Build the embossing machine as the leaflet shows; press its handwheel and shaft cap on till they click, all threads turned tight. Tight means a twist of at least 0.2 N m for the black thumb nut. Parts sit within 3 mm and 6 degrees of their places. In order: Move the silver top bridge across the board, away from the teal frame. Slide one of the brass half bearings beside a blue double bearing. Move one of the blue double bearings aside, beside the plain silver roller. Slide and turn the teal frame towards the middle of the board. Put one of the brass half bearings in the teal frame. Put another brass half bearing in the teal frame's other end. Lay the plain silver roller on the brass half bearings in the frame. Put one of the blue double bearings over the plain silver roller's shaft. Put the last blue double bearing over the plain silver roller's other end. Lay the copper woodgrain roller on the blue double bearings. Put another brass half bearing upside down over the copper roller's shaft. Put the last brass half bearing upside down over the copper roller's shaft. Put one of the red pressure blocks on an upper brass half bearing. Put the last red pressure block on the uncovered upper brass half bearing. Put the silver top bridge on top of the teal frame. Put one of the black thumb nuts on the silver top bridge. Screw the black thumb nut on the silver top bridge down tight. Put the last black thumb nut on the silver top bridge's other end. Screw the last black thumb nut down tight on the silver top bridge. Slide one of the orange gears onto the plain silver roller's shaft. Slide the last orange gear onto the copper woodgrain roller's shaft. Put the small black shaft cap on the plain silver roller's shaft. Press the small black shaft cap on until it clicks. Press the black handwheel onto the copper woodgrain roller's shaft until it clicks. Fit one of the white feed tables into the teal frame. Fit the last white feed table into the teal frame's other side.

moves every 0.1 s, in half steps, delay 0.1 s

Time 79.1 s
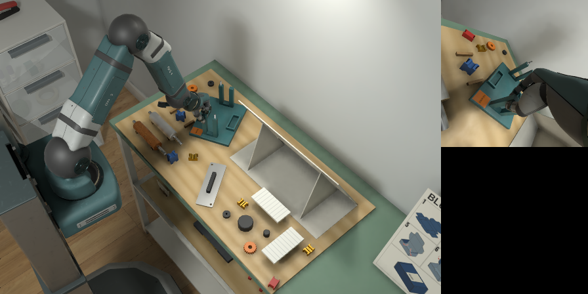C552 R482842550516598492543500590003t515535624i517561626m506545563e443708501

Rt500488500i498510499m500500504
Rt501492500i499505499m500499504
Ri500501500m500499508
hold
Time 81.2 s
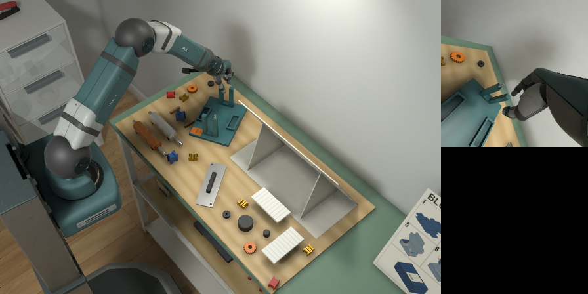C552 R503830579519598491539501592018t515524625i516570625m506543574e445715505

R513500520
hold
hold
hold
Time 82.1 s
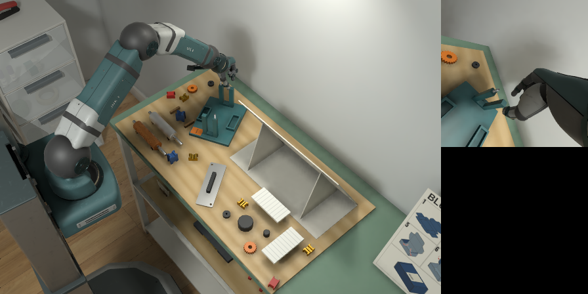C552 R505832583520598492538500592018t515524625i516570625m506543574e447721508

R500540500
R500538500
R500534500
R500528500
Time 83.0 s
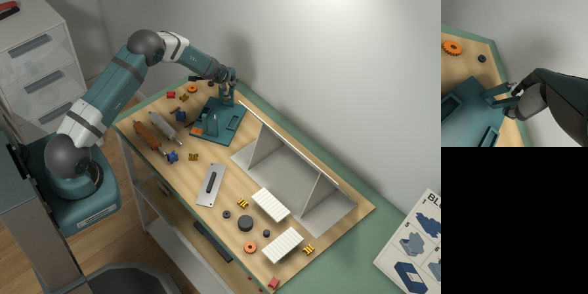C552 R506844583520598492538500592018t515524625i516570625m506543574e450729511

Rt500505500i500496500
Rt500503500i500495500
Rt500503500i500495500
Rt500504500i500495500
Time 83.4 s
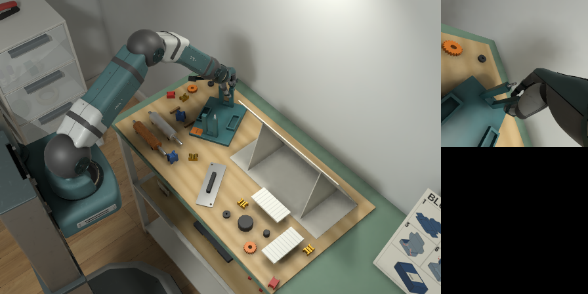C552 R506844583520598492538500592009t515530624i515565625m506543574e450729511

Ri501495500
Rt500504500i501495500
Rt500499500i501495500
Rt500508497i501492497
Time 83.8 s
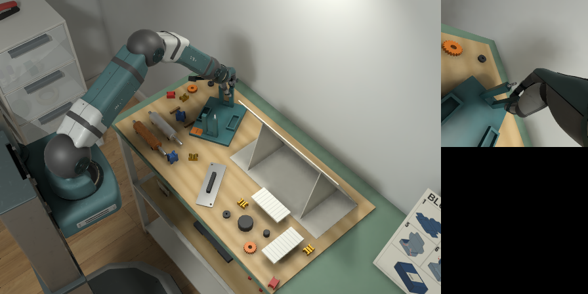C552 R506844583520598492538500592004t515533625i516560626m506543574e450729511

Rt502525490i504476489m500500497
Rt505539480i508464478
Rt506541477i508461475m500500497
Rt506541476i508461474m500500497
Rm500500497
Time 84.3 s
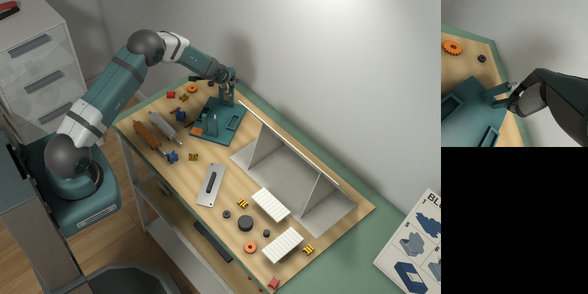C552 R506844583520598492538500592000t515536624i516557625m506544571e450729511

Rt506540477m500500497
Rm500500497
R500498500
R500494500m500500497
R500490500
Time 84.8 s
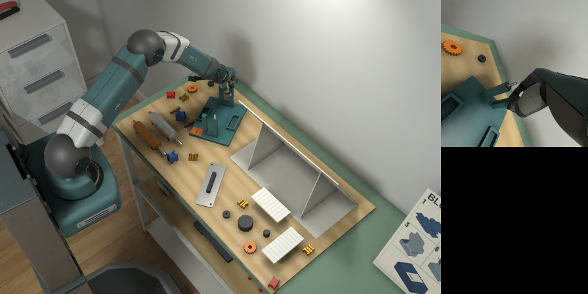C552 R506844583520598492538500592000t515536624i516557625m506544567e450729511

R500486500m500500497
R502482500
R512482498500506502500
R524482498503512506500m500501499
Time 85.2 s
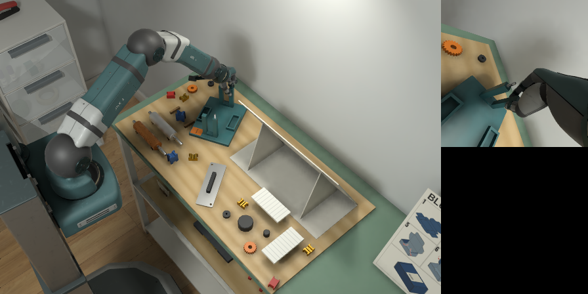C552 R506844583519598492538500592000t516535624i516557625m506544563e450728511

R536482496505516507500
R539482493505516507500
R532484495505512503500
R520484497
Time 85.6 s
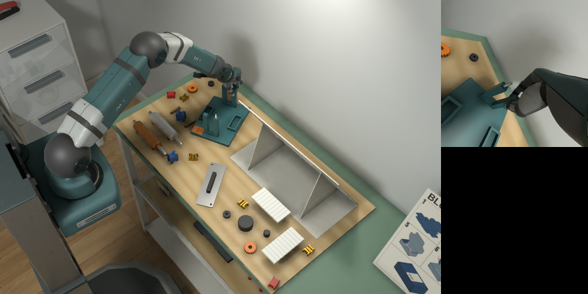C552 R510843583513599492547501588001t518534624i517556625m506545563e452730510

R512490498502502500500
R510496498
hold
R504496499
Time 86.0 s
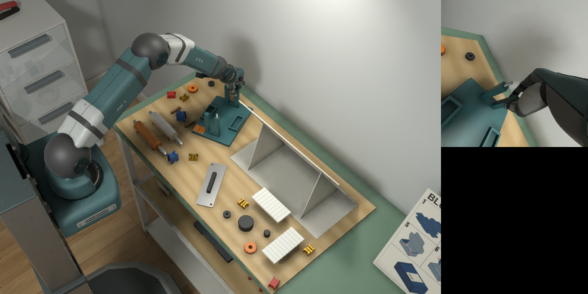C552 R512844582513599493549500587001t518534624i517556625m506545563e453731510

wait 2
Rt503533485i506469483
Rt501512496i502489496
Rt500499500i500501500
Rt500497500i500503500
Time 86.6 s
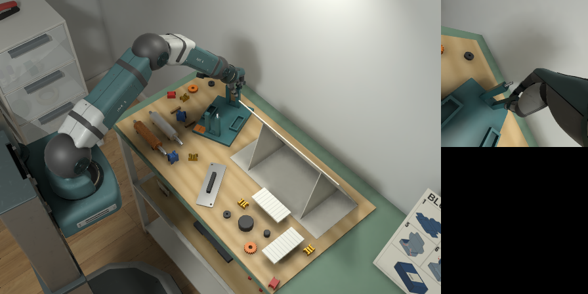C552 R512844582513599493549500587002t517534624i517557625m506545563e453731510

Rt500496500i499504500
Rt499490500i499512500m500499505
Ri499510500m500499504
Rt498495500i499506500m500499507
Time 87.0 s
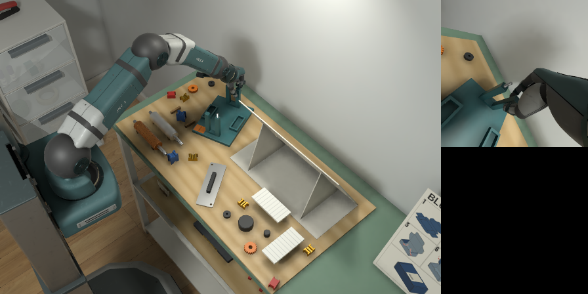C552 R512843582513599493549500587010t517528624i516563625m506544564e453731510

Rt499500500m500500506
Rm500500503
Rm500500502
Rm500500502
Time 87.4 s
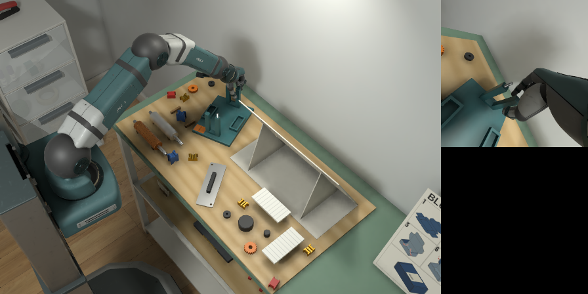C552 R512843582513599493549500587017t515524625i515569625m507543571e453731510

hold
Rm500500502
hold
R500496500
R500482500
R500464498
R495450493500498498500
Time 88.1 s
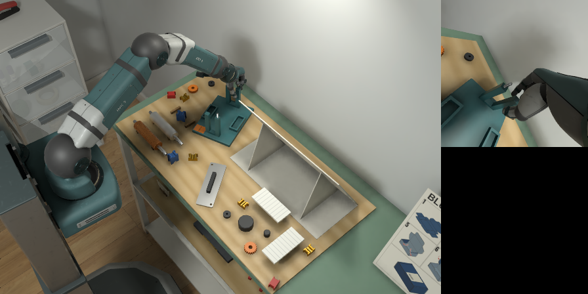C552 R512842582513599493549500587017t515524625i515569625m507543574e452730509

R489446486500496498500
R477446471499492494500
R464452455497490492500t500499500i500501500
R451462439496486488500
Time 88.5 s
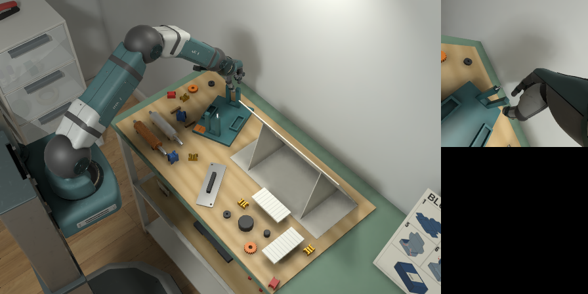C552 R510831579516598493546499589017t515524625i515569625m507543574e449720506

R444472430495482485500
R439482423495480485500
R436488421495482485500
R436494419495482483500
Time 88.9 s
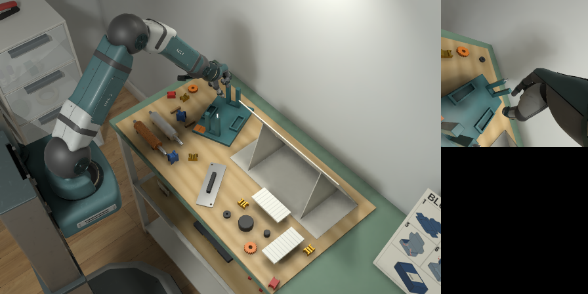C552 R499825565527596493535497594018t515523625i515570625m507543574e442705498

R436500419495480483500
R439510423493482485500
R441520429493484485500
R446538434495484485500
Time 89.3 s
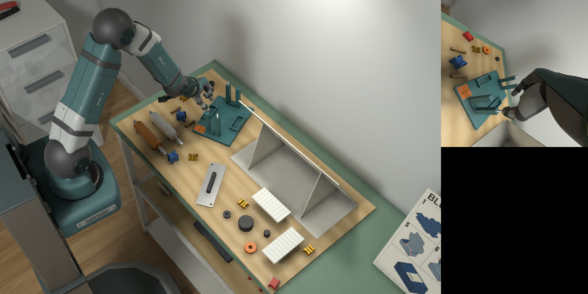C552 R485824549540592494522496598019t515523625i515570625m507543574e436697492

R451554439496486487500
R459568446496488488500
R461578450496490488500
R464580453496490490500
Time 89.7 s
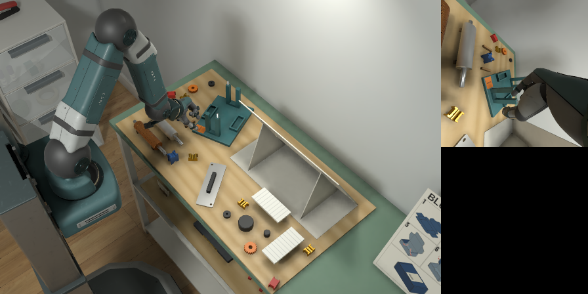C552 R475834536549587497511498599019t515523625i515570625m507543574e439701495

R464574457496490490500
R469564461496492490500
R476552467499494492500
R487530482499496496500
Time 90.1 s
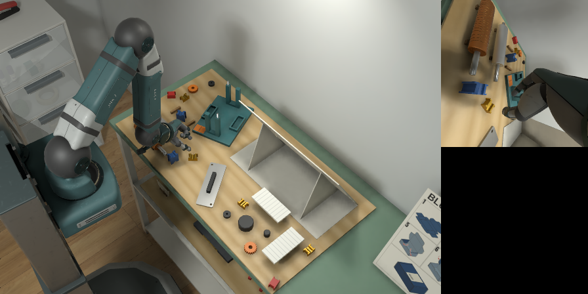C552 R468850527556583498504500600019t515523625i515570625m507543574e446716505

hold
hold
hold
hold
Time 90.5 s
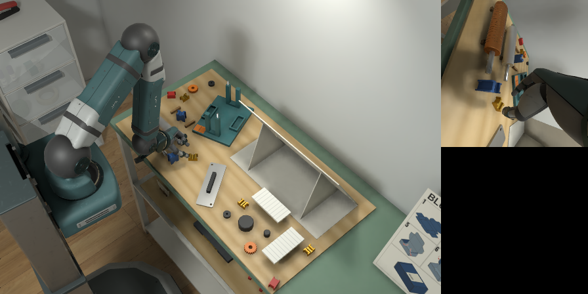C552 R466853525557582499502500600019t515523625i515570625m507543574e448721508

R506514499500502500500
R510526498
R512536500500504500500
R512538500
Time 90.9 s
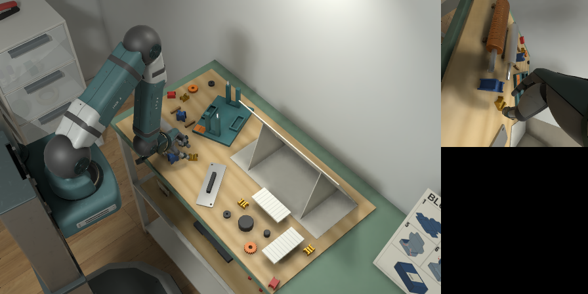C552 R467856525557582498503500600019t515523625i515570625m507543574e449724509

R510532498500502500500
R508522499500502500500
R504512499
hold
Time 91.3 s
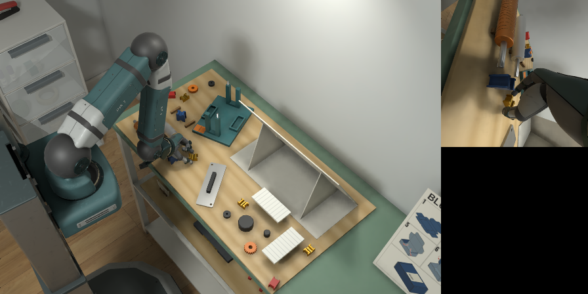C552 R469863524557582497505500600019t515523625i515570625m507543574e452731510

hold
Rt500505500i500496500
hold
Rt500506500i500495500
Rt500505500i500495500
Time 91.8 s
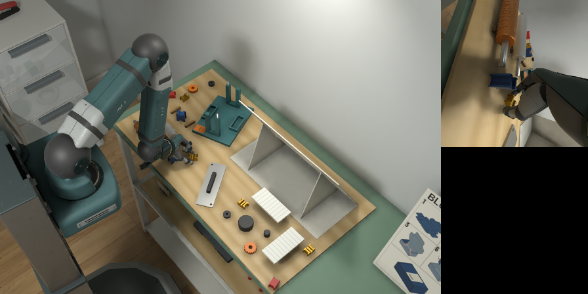C552 R470863524557582497505500600014t515526625i515568625m507543574e452731510

Rt500505500i500495500
Rt500505500i500495500
Rt500501500i500499500
Rt501503499i501498499m500500499
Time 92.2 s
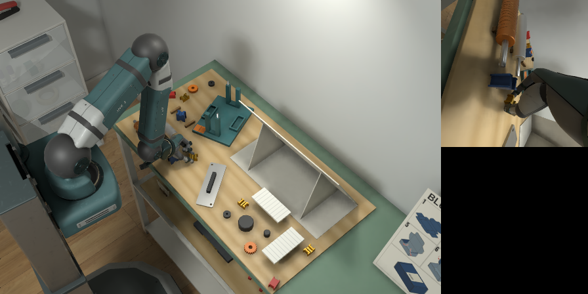C552 R470863524557582497505500600008t515530625i515563626m507543574e452731510

Rm500500498
Rt500505499i500495499
Rm500500498
hold
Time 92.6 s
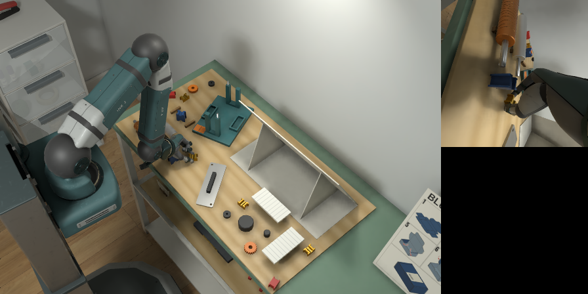C552 R470863524557582497505500600007t515531625i515563626m507543572e452731510

hold
R502500500500508510500
R504500501501518520500
R506500501502522524500
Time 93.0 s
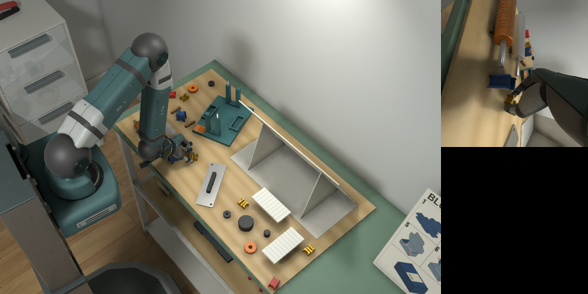C552 R470863524553585495509500600007t514531625i515563626m507543571e452730510

R504500501504522524500
R504500501504524522500
R504500499506524521500
R504500499506524521500
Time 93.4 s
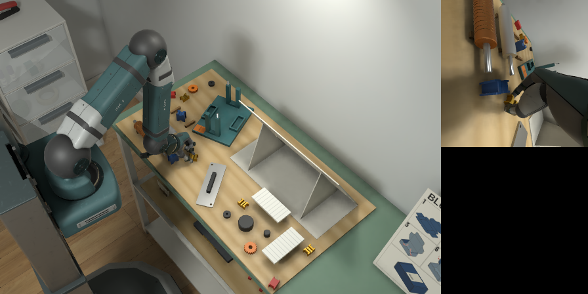C552 R470863525537592491525500597007t514531625i515563626m507543571e452726507

R506502499505524519500
R506502499507526519500t502505499m500500499
R506502499507526519500
R506502499509526517500
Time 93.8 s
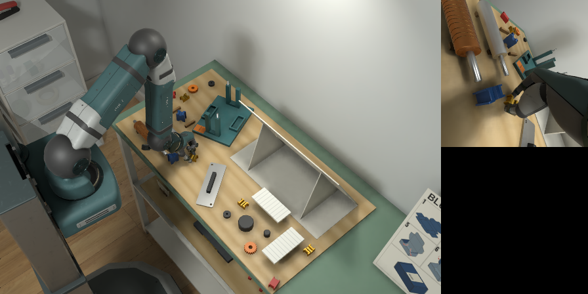C552 R470863525522597490542500591007t514531625i515563626m507543570e453723505

R504502497509524515500
R504502497506516509500
hold
hold
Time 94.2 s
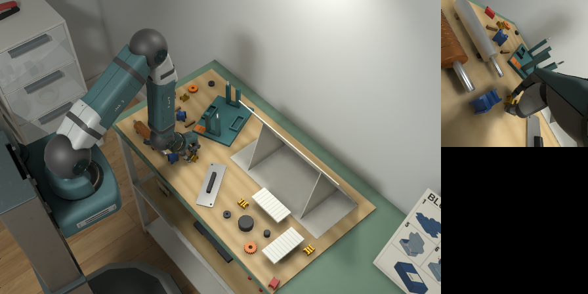C552 R470863525512599493554500584007t514531625i515563626m507543570e453722504

hold
Rt503509498i501493498
Rt504514496i502488496m500500498
Rt504518494i503484494m500500497
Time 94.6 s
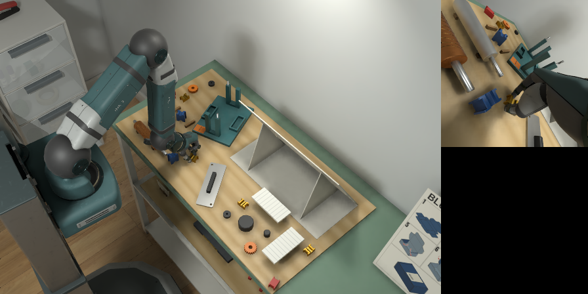C552 R470863524512599493554500584007t514531625i515562626m507543570e453722504

R500502500500500500500i503484495m500500497
Rm500500497
Rm500500497
R500500502m500500497
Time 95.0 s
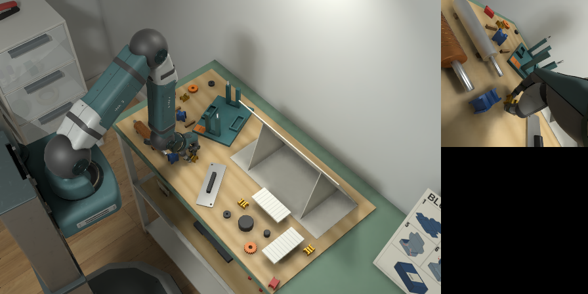C552 R470863524512599492555500584006t515532624i516562625m507544566e453722504

R500488502
R501474504t502515496i501486496m500501498
R506454511t501509497i501491497
R512440520500498500500t501508498i501492498
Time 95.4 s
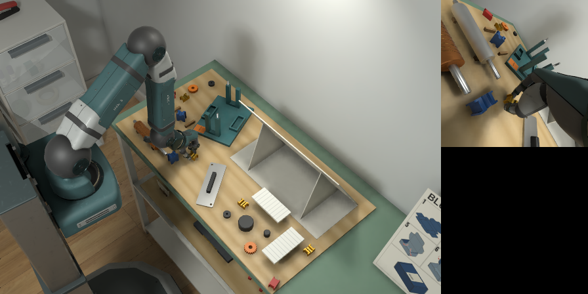C552 R471860525512599493554500584006t516532624i515563626m507544563e452720503

R520428533t500509497i501490497
R525420542500498500500t500511497i501488497
R529416550500498500500t501513496i502487496
R531416554500496500500t501514496i502485495
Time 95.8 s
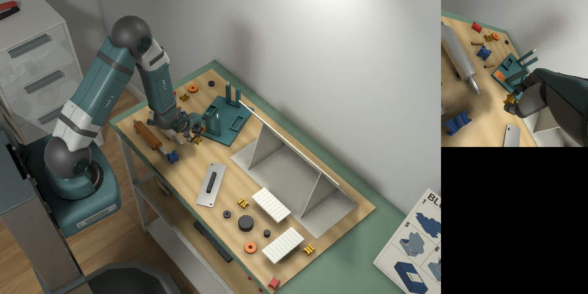C552 R475844532512599493553500585007t516532624i515563626m507545563e445707497

R534426557t501516495i503484494
R537438565500496500500t501517495i503483494
R543458574
R548474581500496500500
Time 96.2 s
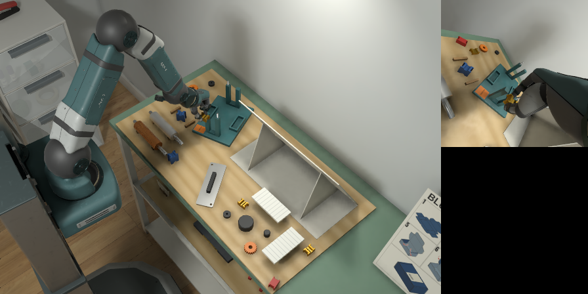C552 R483829545512599493551500586006t516532624i516562625m507545563e439699492

R549488585
R551496589502496500500
R554500590
R554500590502496500500
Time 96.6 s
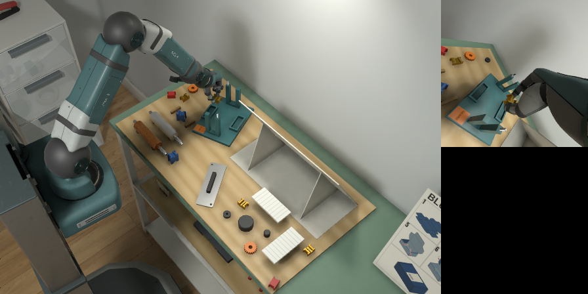C552 R494827563512599493549500587006t516532625i516562625m507545563e441704497

R551500587
R545502578
R535506561502498498500
R523508543
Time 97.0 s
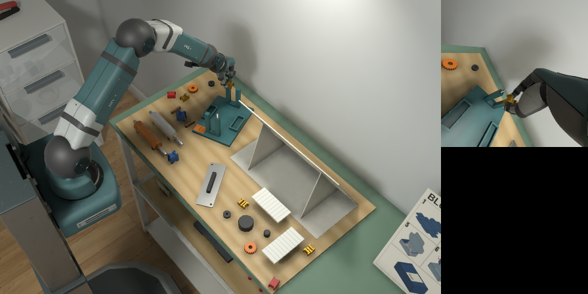C552 R504828580512599493548500588006t516532625i516562625m507545563e446715505

R514508524
R506508511
hold
hold
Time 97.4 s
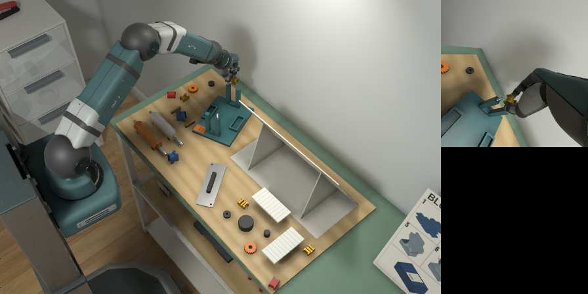C552 R507829585512599494547500588006t516532625i516562625m507545563e448721508

hold
R500500498500500500500
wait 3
R502504500500498498500
R502510498501496496500
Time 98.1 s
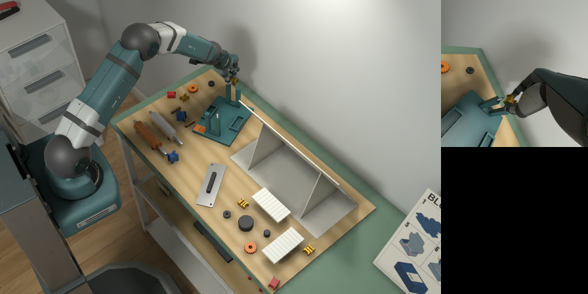C552 R507830585513599494547499588006t516532625i516562625m507545563e448721508

R501516496501496496500
R499518496501496496500
R500516500
R500514500
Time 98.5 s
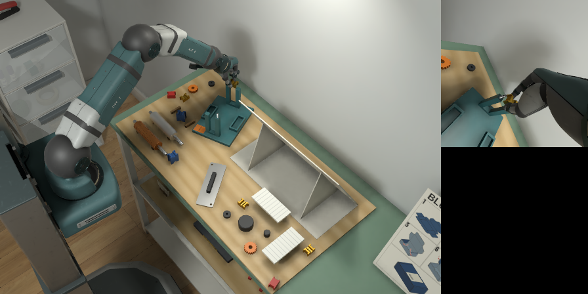C552 R507833585516599495544497590006t516532625i516562625m507545563e448722508

R500510500
R500506498
R500502498
R500502498t500517495
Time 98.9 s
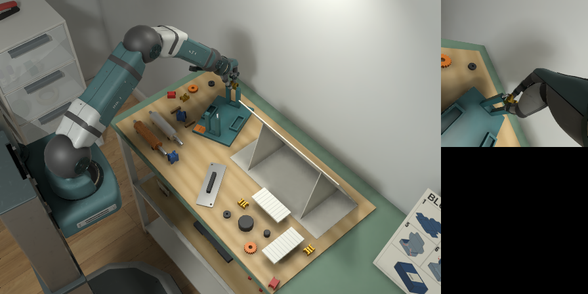C552 R507835585516599495544497590006t516532625i516562625m507545563e449724509

R500502500
R503502504
R502500502
hold
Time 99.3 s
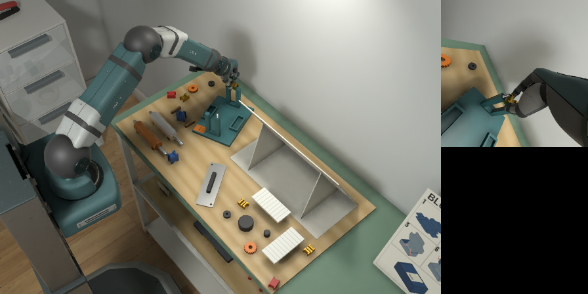C552 R507836585516599495544497590007t515532625i516562625m507545563e449724509

R500500498
hold
R500502498
R500504500
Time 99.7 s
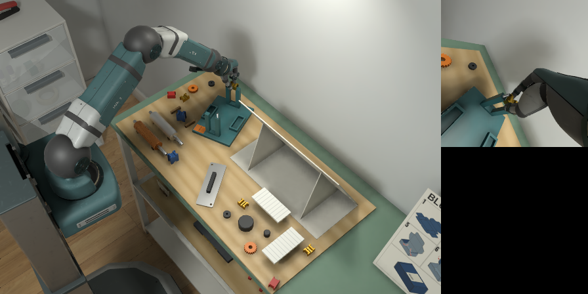C552 R507836585516599495544497590006t515532625i516562625m507545563e449724509

R500504500
hold
hold
hold
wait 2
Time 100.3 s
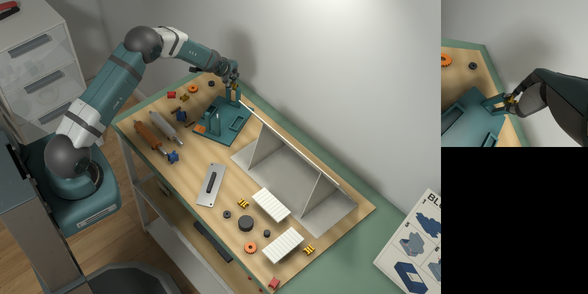C552 R507836585516599495544497590006t515532625i516562625m507545563e449724509

hold
R502514500
R502530500
R500546498
R500554498
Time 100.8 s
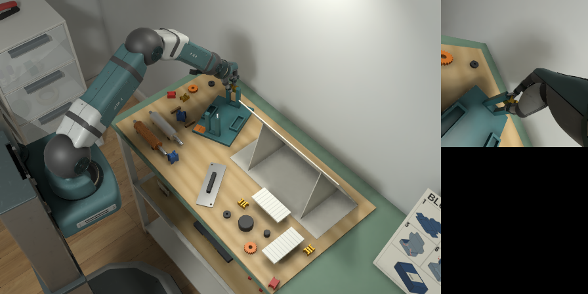C552 R507840585516599495544497590006t515532625i516562625m507545563e449726510

R502552500
R502548500
R500538498
R500528498
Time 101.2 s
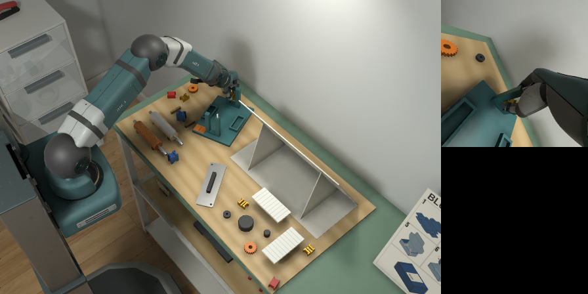C552 R507851585516599495544497590006t516532625i516562625m507545563e451734512

R500514500
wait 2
Rt500513496i502487496
Rt500504499i501496499
Rt500499500i500501500
Rt500497500i500503500
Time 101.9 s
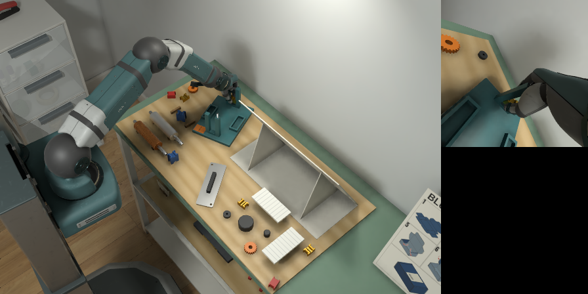C552 R507853585516599495544497590007t516531625i516562626m507545563e452737513

Rt500495500i500505500
Rt500493500i500506500m500499505
Rt500495500i500504500m500498507
Rt500498500m499499508
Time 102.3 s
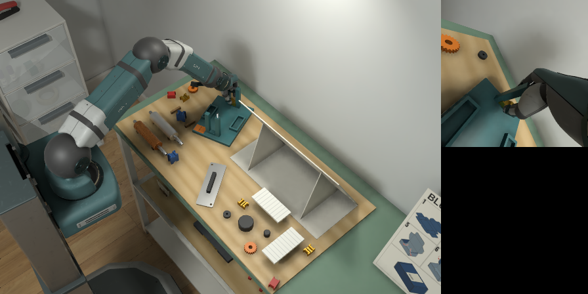C552 R507853585516599495544497590015t516526625i516568626m507544564e452737513

Rm499500506
Ri500499500m500500502
Rm500500502
Rm500501502
hold
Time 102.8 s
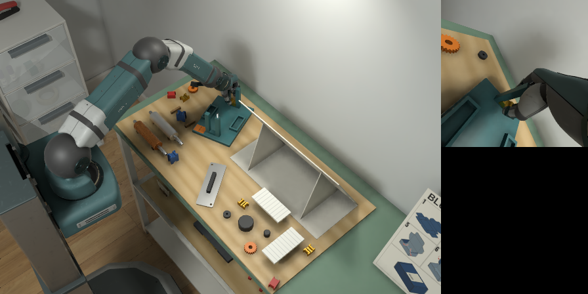C552 R507853585516599495544497590017t515524625i516569626m506543573e452737513

hold
R502482500i499500500
R502462500
R500442500
R500434498
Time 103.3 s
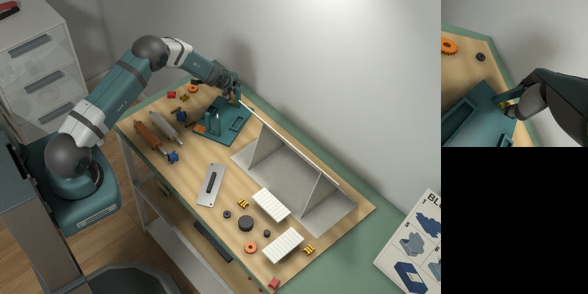C552 R507850585516599495544497590017t515524625i515569626m506544574e451734512

R497430496
R496430490
R489438473498498498500
R485448456t500499500i500501500
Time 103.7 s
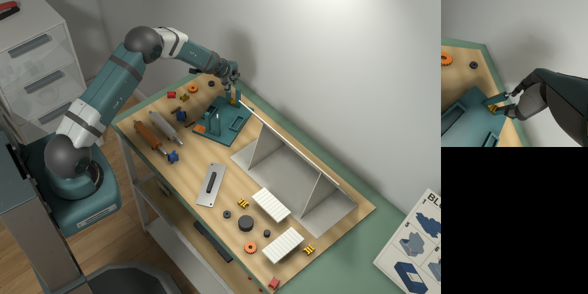C552 R506835584516599495544497590017t515524625i515569626m506544574e449723509

R477462435497498496500
R470472418497498494500
R466478406497498494500
R467482402497498494500
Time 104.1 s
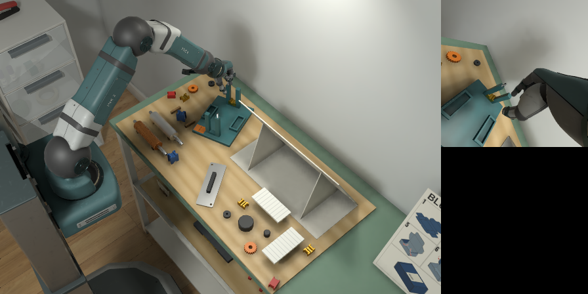C552 R502827571520598494543497590019t515523625i515570626m506544574e445710501

R471486399497500494500
R477490398495502495500
R487494395495504495500
R494498393495504493500
